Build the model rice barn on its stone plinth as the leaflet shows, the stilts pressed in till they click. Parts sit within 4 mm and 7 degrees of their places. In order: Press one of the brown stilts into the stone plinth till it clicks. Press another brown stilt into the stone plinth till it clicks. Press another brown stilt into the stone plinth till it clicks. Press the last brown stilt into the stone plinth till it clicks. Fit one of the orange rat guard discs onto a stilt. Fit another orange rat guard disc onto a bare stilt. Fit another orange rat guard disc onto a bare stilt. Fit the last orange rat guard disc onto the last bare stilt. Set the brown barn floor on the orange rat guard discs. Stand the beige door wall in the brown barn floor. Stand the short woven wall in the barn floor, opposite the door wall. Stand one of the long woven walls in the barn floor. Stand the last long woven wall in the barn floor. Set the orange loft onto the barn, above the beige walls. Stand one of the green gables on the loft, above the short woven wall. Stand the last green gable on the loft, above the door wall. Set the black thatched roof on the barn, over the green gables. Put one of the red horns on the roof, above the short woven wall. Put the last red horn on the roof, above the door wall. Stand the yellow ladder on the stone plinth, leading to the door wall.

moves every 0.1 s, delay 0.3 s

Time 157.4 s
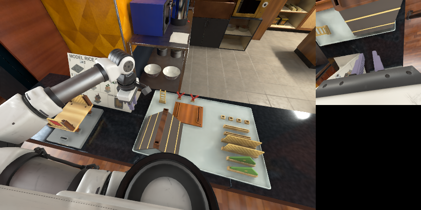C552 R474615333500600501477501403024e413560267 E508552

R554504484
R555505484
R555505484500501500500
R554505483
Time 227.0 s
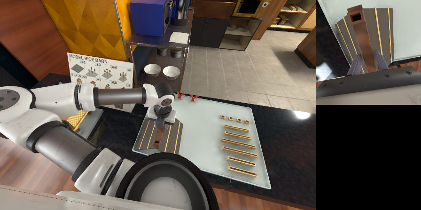C552 R501635318500600499597500475026e421554285 E508552

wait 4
R499488500
R496475501
R487464502
R478460504
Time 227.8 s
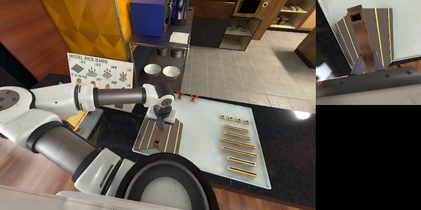C552 R501634318500600499597500475026e421554284 E508552

R468459506
R461461508500499500500e489496458
R458462508
R457463508
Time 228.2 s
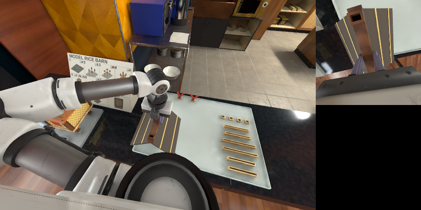C552 R493618319500600499597500474026e418547271 E508552

R457463509
R456464509500499500500
R456465509
R456466509
